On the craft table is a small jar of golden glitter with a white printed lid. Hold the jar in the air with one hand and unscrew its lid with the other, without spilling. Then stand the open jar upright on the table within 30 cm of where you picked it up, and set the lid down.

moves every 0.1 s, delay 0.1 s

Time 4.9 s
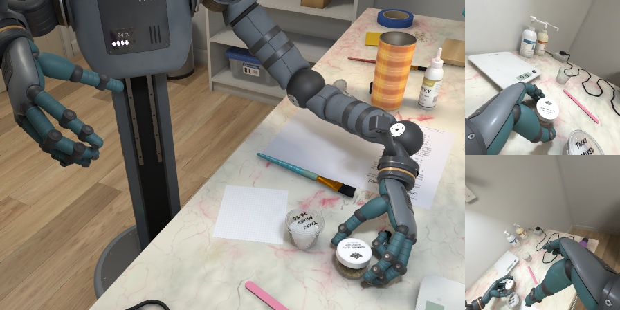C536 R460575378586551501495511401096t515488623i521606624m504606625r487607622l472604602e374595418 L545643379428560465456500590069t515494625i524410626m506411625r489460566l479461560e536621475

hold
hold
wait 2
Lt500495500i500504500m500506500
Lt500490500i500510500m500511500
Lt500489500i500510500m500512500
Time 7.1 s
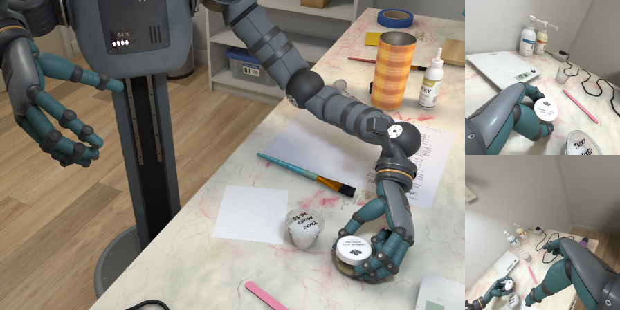C536 R460575378586551501495511401096t515488623i521606624m504606625r487607622l472604602e374595418 L545642379428560465456500590043t515484624i524427625m507425626r490459558l479460552e537621475

L489466507500504500500t501490499i499503500m499507499r500498499
L481463512500505500500t501483497i499507499m499510497
L473468517500506500500t502477495i499510498m500513496
L468476521500506500500l500499500
L464483523500506500500
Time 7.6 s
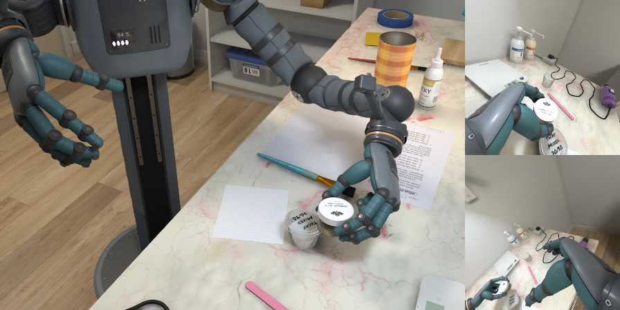C536 R460575378586551501495511401096t515488623i521606624m504606625r487607622l472604602e374595418 L533625386425561472465500594041t515483624i524428625m507426626r490457557l478459551e539621481

L462489525500506500500r500500499
L462493526499506501500t501479496i499508498
L463495527499506501500t501480496l500500499
L463497528500506500500i499507499m499512497e491510516
L463498528500506500500
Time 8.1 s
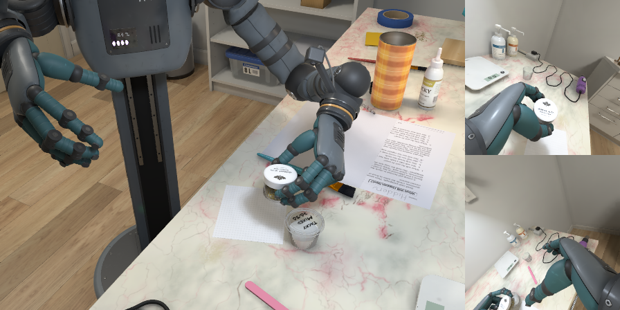C536 R460575378586551501495511401096t515488623i521606624m504606625r487607622l472604602e374595418 L513621401423561480475500597041t515483624i523428625m507426626r490457556l478458551e536626493

L464499529500506501500t501479496i500508499
L470500525500506501500
L479500517500504500500
L489500509500502500500t501481497i499507499
L496500504t501482497m500511497
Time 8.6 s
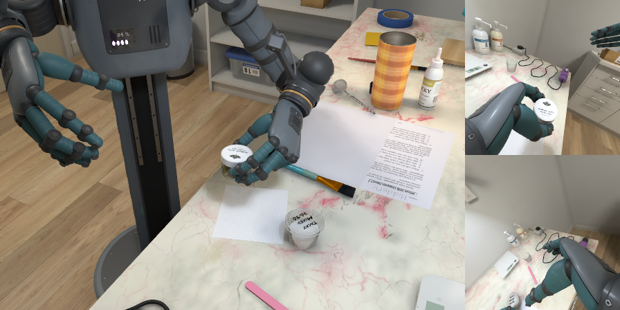C536 R460575378586551501495511401096t515488623i521606624m504606625r487607622l472604602e374595418 L499621413421560486482500598042t515483624i524428625m506426626r490457556l478458551e533629500

Lt501483497
L500499501500501500500t501483497i499506499
Lt501484498m499510497
Li500506499
hold
